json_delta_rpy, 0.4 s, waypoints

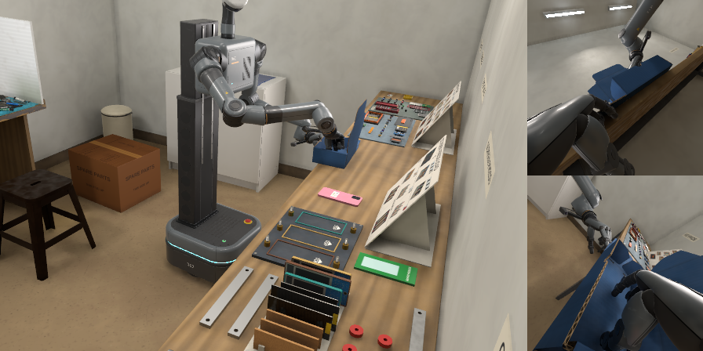R 642 -31 840, 24 4 -97, -1 100 4, 41, tips 14 8 123, 27 87 125, 6 44 67, -13 41 60. L 537 181 767, 82 -29 -50, -42 28 -86, 53, tips 16 1 123, 28 -93 125, 6 -44 75, -13 -40 67. Base. Camera 1227 -1764 1574, -43 80 -43, 86 50 7

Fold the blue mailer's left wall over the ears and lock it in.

{"right": {"position": {"x": 0.2, "y": -1.3, "z": -13.7}, "rotation": {"roll": -0.3, "pitch": 0.7, "yaw": 0.0}, "grip": 0.45, "thumb": {"thumb_x": 2.9, "thumb_y": -0.6, "thumb_z": 0.7}, "index": {"index_x": 0.0, "index_y": 0.3, "index_z": 0.6}, "middle": {"middle_x": 0.0, "middle_y": -0.1, "middle_z": 4.2}, "ring": {"ring_x": 0.0, "ring_y": 0.3, "ring_z": 3.5}}, "left": {"position": {"x": 7.8, "y": -1.8, "z": 28.6}, "rotation": {"roll": 0.9, "pitch": 3.1, "yaw": -7.8}, "grip": 0.49, "thumb": {"thumb_x": 0.6, "thumb_y": -3.8, "thumb_z": 0.1}, "index": {"index_x": -0.5, "index_y": 3.0, "index_z": -0.3}, "middle": {"middle_x": 0.0, "middle_y": -0.1, "middle_z": 0.3}, "ring": {"ring_x": 0.0, "ring_y": 0.3, "ring_z": 0.1}}}
